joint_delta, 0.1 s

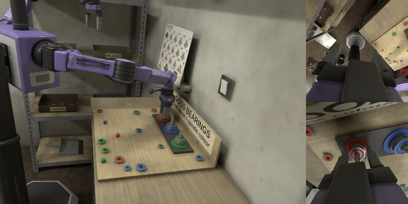R joints 87 64 76 67 -59 -87 64, 548 -509 918, 0 0 -100, -59 -81 0, 59. L joints 150 7 48 69 12 -115 79, 492 50 1316, 0 0 -100, 0 -100 0, 94. Torso joints 818. Base. Camera -412 -1122 1481, 74 54 -40, 62 -78 11

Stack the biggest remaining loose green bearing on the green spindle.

R502503500504500498502500 L500500500501500500500500
